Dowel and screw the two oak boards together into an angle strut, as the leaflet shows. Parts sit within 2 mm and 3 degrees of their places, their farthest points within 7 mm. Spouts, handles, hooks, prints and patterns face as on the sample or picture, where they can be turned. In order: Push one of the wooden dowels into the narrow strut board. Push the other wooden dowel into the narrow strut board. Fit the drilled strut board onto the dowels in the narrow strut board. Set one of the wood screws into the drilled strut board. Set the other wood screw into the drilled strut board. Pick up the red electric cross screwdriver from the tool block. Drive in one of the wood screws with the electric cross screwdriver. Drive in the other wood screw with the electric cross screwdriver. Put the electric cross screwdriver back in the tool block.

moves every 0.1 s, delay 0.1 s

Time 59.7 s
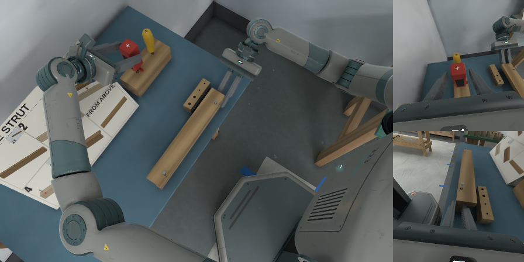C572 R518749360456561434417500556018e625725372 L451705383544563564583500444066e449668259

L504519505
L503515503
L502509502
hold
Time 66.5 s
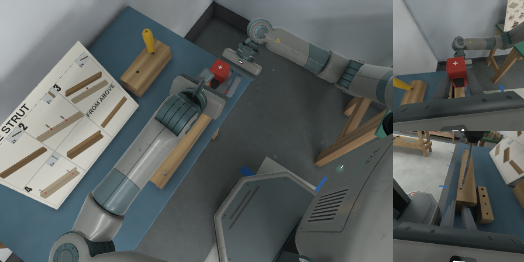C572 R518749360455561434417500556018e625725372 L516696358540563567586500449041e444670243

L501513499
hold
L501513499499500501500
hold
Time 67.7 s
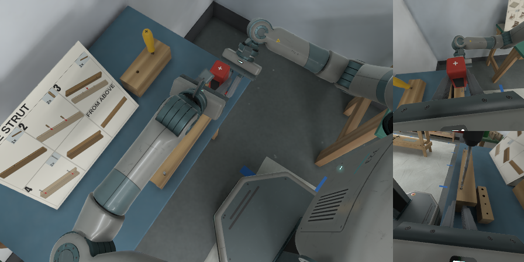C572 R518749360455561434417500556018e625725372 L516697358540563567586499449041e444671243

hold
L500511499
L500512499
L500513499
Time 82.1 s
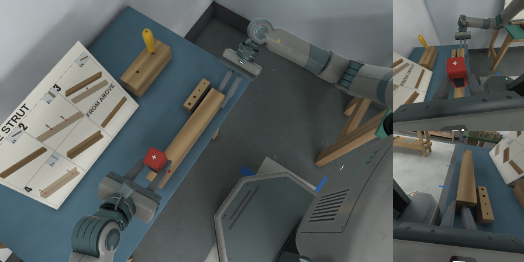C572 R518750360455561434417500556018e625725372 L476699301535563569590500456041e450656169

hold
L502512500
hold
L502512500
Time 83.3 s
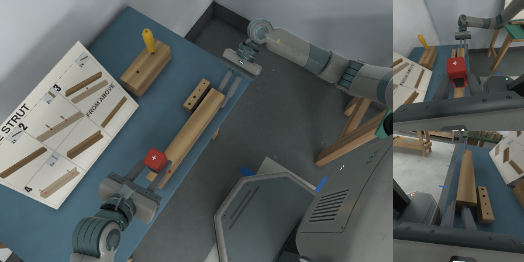C572 R518750360455560434417500556018e625725372 L476700301534563570590500456041e450656169

L502513500
hold
hold
hold
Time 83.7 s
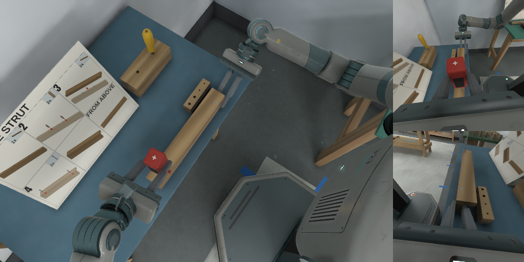C572 R518750360455560434417500556018e625725372 L476700301534563570590499456041e450657169

L502513499
hold
hold
hold
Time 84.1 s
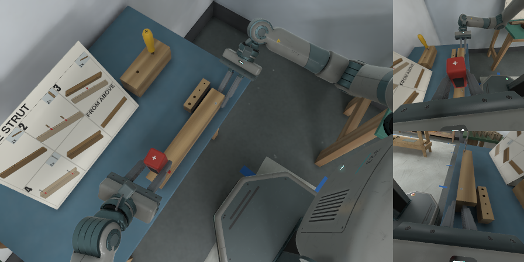C572 R518750360455560434417500556018e625725372 L476700301534563570590500456041e450657169

hold
L502512500
hold
L503510500
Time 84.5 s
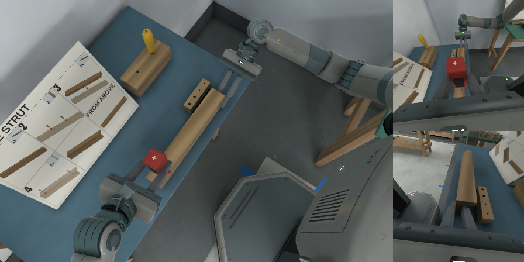C572 R518750360455560434417500556018e625725372 L476700301534563570590499457041e450657169

L503504500
L502496502
L500484507
L496476518500502500500
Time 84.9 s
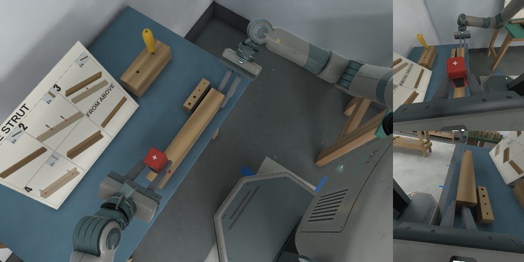C572 R517750360455560434417500556018e625725372 L476700301535564569589499455041e450657170

L491478536
L487488551501502500500
L484494559500502500500e479506564
R501500500500499501507 L483496562500502500500
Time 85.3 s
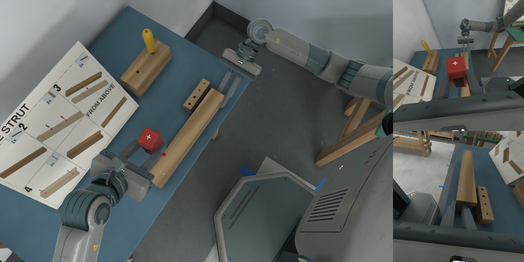C572 R517750360455560434417500556018e625725372 L473693314537564568588499453041e444657181

L483495561500502501500
R501500499500500502510 L483495561501502501500
R501500499500500502504 L483495561501502501500
L482495561501502500500
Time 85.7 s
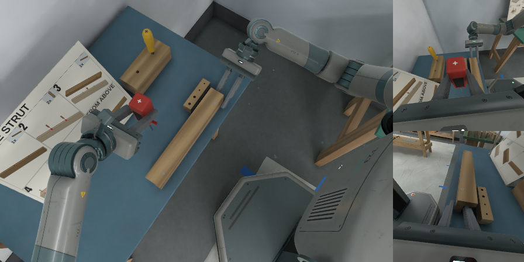C572 R517749360455560434417499556028e625725372 L466692336539564566586499450041e439659204

L482495562500502500500
L482496561500502501500
R502501499 L483495561501502501500
R503501498 L482496561
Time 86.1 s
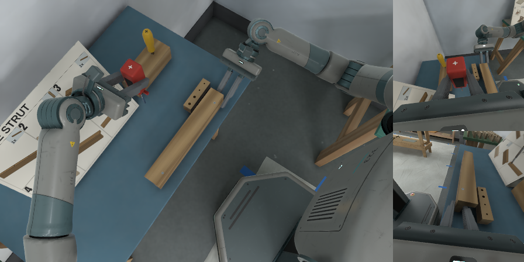C572 R517749360454560434417498556022e625726371 L459690360542564564584499446041e439660233

R504501498 L482496561501501501500
R503501498 L483498557501501501500
R502501498 L486503548500501501500
R502501498 L490508535500501501500
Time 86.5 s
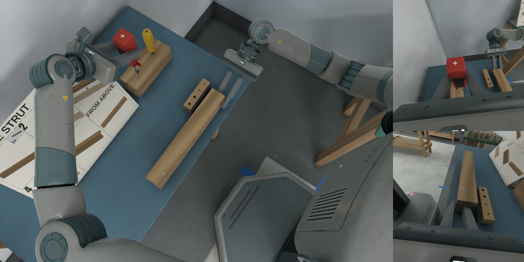C572 R518749359454560434417498556022e626726371 L454690379543564564583499445041e442658250

L493512519
L497513507
L498509500
R500500499
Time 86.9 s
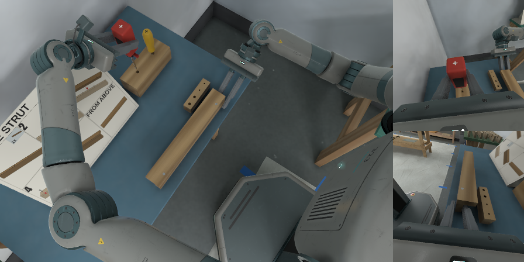C572 R519749359454560434417498556022e627726371 L452694386543564563583500444041e447659262

hold
R499501500
hold
hold
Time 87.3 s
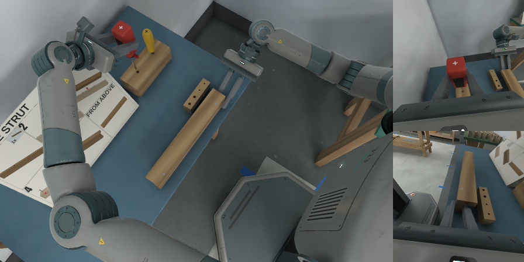C572 R518750359454560434417498556022e626726371 L452694386543564563583500444041e447659262

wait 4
L500499498
hold
hold
hold
L501499498
hold
hold
hold
L501503498501500499500
L501507498
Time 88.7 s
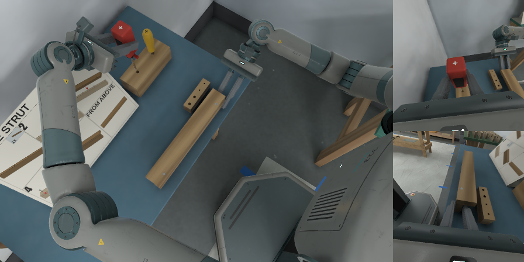C572 R518750359454560434417498556022e626726371 L452694386543564563583500444041e447659261

L501511498
L501511499
L502511499
L502510499
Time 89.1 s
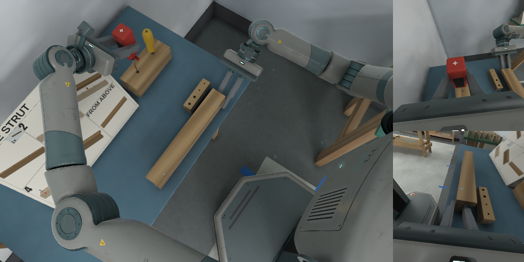C572 R518750359454560434417498556022e626726371 L452698386544563564583499444041e447662261

hold
hold
L500500498
hold
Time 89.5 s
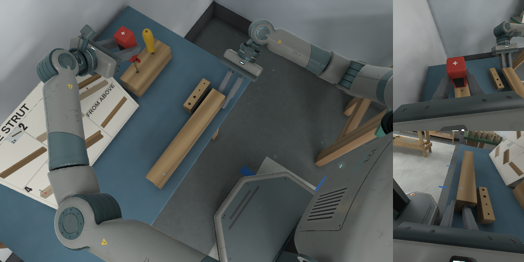C572 R518750359454560434417498556022e626726371 L452700386544563564583499444041e448663261

hold
L501504499
L501509499
L501519499
L501526499
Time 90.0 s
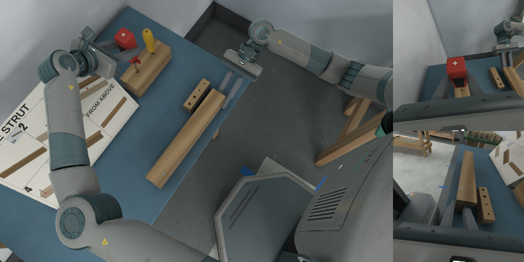C572 R518750359454560434417498556022e626726371 L452703386543563564583499444041e448664261

L501528499
L501525499
L501518498
L501513498500500500522
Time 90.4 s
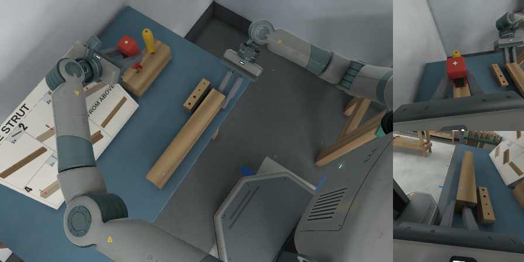C572 R518750359454560434417498556022e626726371 L452711386544563564583499444041e450668262

hold
hold
L500502499
hold
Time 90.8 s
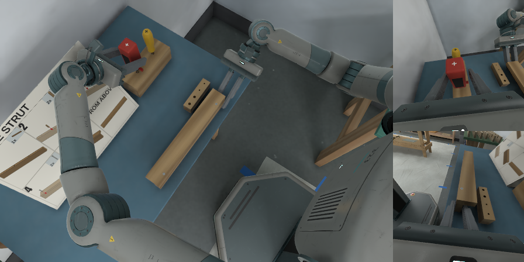C572 R518750359454560434417498556022e626726371 L452713386544563564583499444063e450670262

L501501499
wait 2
R503500504501500500524 L499496497
R507500509 L498491495
R511499515 L495480491
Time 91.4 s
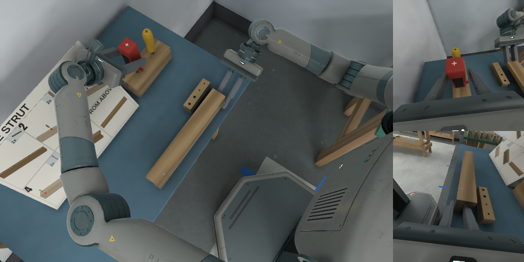C572 R518750360454560434417498556040e626726371 L452713386544563564583499444063e450670262

R514497518 L493471488
R516490520e506492510 L489461483
R516482521 L488457479
R516473521 L487458478
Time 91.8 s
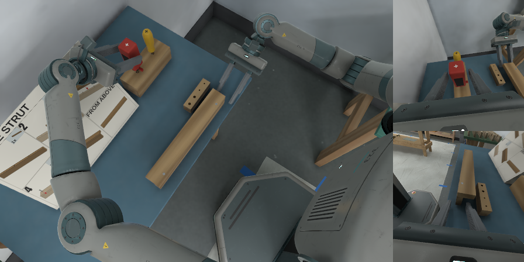C572 R523747367454560434417498556046e630722375 L449703381543563564583499444063e446663256

R516469520 L489463480
R513473516 L492473486
R509481511 L495482490
R505490505 L497491495
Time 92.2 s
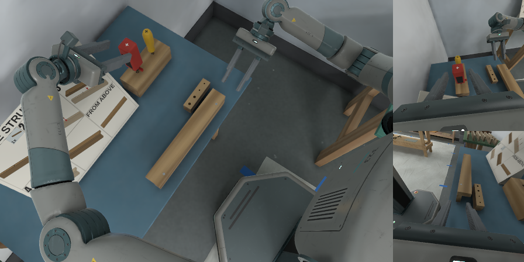C572 R528739373454560435417498556046e633719379 L445691376543563564583499444063e443659252

hold
R501499500 L500499498
hold
hold
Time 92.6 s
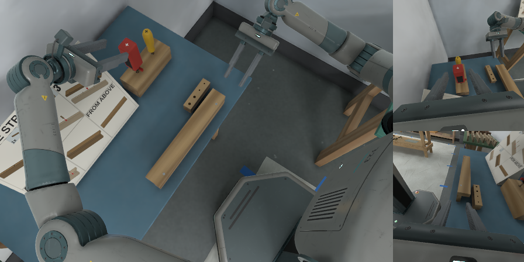C572 R529736375454560434417498556046e633717381 L444689375544563564583499444063e443657252

hold
hold
hold
hold
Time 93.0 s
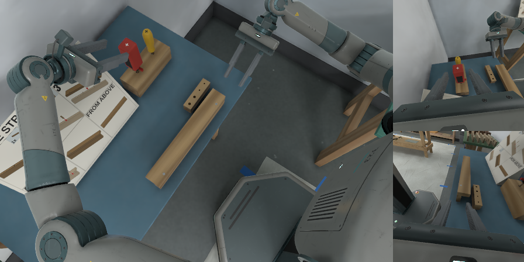C572 R529736375454560434417498556046e633717381 L444689375544563564583499444063e443657251

hold
hold
hold
hold
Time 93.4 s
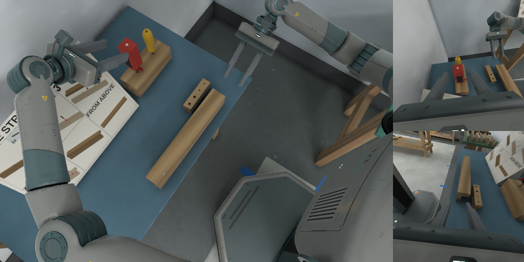C572 R529736375454560434417498556046e633717381 L444689375544563564583499444063e443657251

done
